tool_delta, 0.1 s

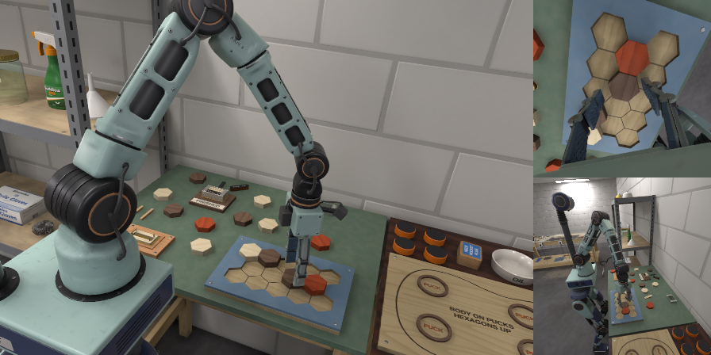R 117 614 717, -1 100 0, 18 0 -98, 70. Base. Camera 657, 4 47 88, 100 -8 0

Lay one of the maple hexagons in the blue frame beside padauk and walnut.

R499469482500500496502 B500500500
